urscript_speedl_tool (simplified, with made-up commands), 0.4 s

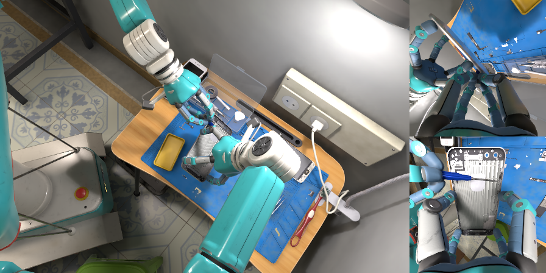R 37 655 207, -50 82 28, 15 40 -90, 96, tips 0 -55 124, 53 0 124, 0 54 123, -56 0 124. L 32 623 289, 59 68 -44, -63 72 28, 4, tips 0 9 123, 9 0 123, 0 -9 123, -10 0 124. Base. Camera 785, 4 93 36, 100 -5 0

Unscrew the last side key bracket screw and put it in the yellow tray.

right: speedl(in_tool([0.000, 0.000, 0.000, 0.00, 0.00, 0.00]), a=5)
right: rq_move(92)
right: set_thumb([0.000, 0.000, 0.000])
right: set_index([0.000, 0.000, 0.000])
right: set_middle([0.000, 0.000, 0.000])
right: set_ring([0.000, 0.000, 0.000])
left: speedl(in_tool([0.000, 0.000, 0.003, 0.00, 0.00, 0.00]), a=5)
left: rq_move(255)
left: set_thumb([0.000, 0.000, 0.000])
left: set_index([0.000, 0.000, 0.000])
left: set_middle([0.003, 0.002, -0.002])
left: set_ring([0.000, 0.000, 0.000])
set_base([0.000, 0.000, 0.000])
